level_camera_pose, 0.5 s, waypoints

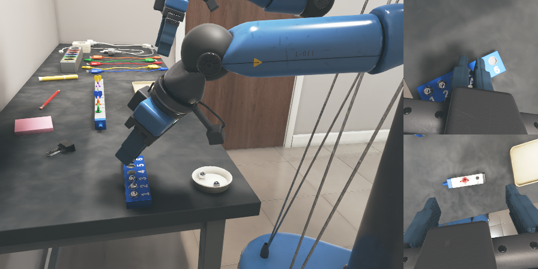R -90 134 832, -27 96 -4, -17 0 99, 94. L -109 258 490, -55 81 19, 33 0 94, 11. Camera 1049, 2 40 91, 100 -6 0
R477534458473596496483500599094 L473564373445581519533500594011

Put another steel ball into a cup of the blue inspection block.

L473569373445581519533500594015
